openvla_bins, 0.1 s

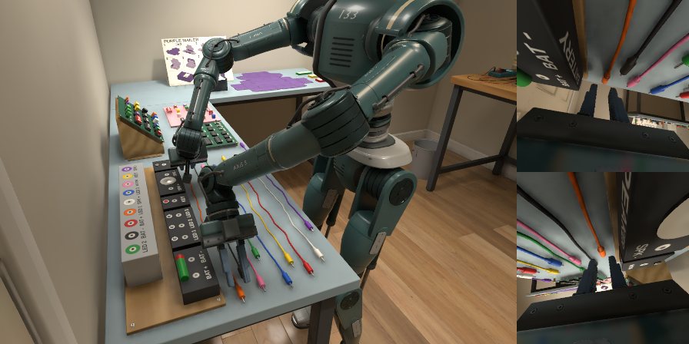R -234 -21 1101, -23 31 92, -94 16 -29, 22. L -40 212 669, 24 94 -25, 94 -16 30, 22. Base. Camera 1365, 0 -88 -48

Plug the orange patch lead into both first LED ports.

128 131 130 128 128 128 51 128 131 130 128 128 128 50 128 128 128
